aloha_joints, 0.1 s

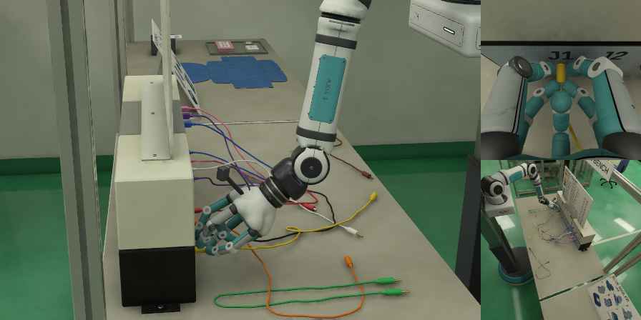R joints -33 81 85 -138 39 -48, 664 265 68, 76 -1 -65, -53 -59 -61, 21, tips 0 -25 147, 24 -8 146, 5 8 144, 13 -17 93, -9 -2 144. Torso joints 970. Base. Camera 770 1525 716, -12 -93 -35, -99 13 0
[-0.571, 1.411, 1.489, -2.410, 0.677, -0.842, 0.13, 0.000, -0.025, 0.147, 0.024, -0.008, 0.146, 0.005, 0.008, 0.144, 0.013, -0.017, 0.093, -0.009, -0.002, 0.144, 0.970, 0.000, 0.000, 0.000]

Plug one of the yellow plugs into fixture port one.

[-0.568, 1.416, 1.479, -2.412, 0.679, -0.844, 0.04, 0.000, -0.024, 0.146, 0.024, -0.008, 0.146, 0.004, 0.006, 0.141, 0.013, -0.017, 0.094, -0.006, -0.002, 0.141, 0.970, 0.000, 0.000, 0.000]
